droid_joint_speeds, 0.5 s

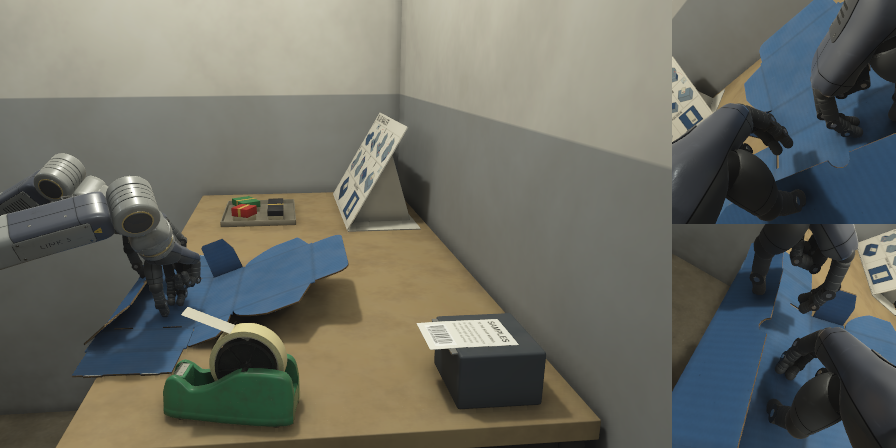R joints 11 45 -31 61 54 -81 -61, 561 -51 17, 2 1 -100, 22 98 2, 30, tips 15 27 123, 23 72 125, 6 73 125, -10 41 65, -22 39 59. L joints -29 17 0 98 -28 -73 34, 529 56 51, 23 3 -97, -96 -13 -24, 47, tips 13 -13 125, 24 -74 126, 6 -74 125, -10 -40 66, -21 -39 60. Torso joints 531. Base. Camera 768 -1007 422, 8 96 -27, 100 -9 -1

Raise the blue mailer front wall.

[0.00, 0.00, 0.00, 0.01, 0.00, 0.00, 0.00, 0.61, 0.000, 0.000, 0.000, 0.000, 0.000, 0.000, 0.000, 0.000, 0.000, 0.000, 0.000, 0.000, 0.000, 0.000, 0.000, -0.11, -0.24, -0.08, 0.39, -0.15, -0.14, 0.10, 0.74, 0.003, -0.010, -0.002, 0.000, 0.000, 0.000, 0.000, 0.000, 0.000, 0.000, 0.000, 0.000, 0.000, 0.000, 0.000, 0.000, 0.000, 0.000, 0.000]
